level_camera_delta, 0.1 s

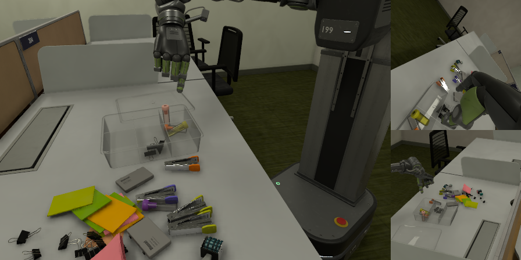R -50 212 614, -14 99 3, 17 5 -98, 40, tips 16 11 114, 17 85 113, 7 50 71, -12 46 63, -26 44 58. Camera 381, -2 49 87, 100 3 0

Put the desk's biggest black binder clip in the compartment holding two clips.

done
